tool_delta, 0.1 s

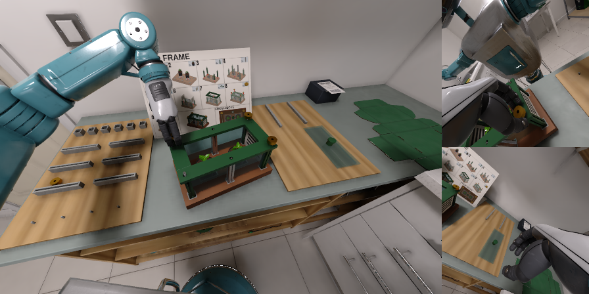R 440 144 200, 0 100 0, 0 0 100, 33, tips 15 23 125, 24 71 125, 6 71 125. L -132 279 284, 1 100 1, -47 0 88, 30, tips 16 -24 124, 24 -70 125, 6 -69 125. Base. Head 6 49. Camera 1256, 0 75 66, 100 0 0

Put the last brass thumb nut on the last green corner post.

R500500500500500500499t500501500i500500500m500500500 L501501481500500500504t499502500i500498500m500498500 B500500500 E500499
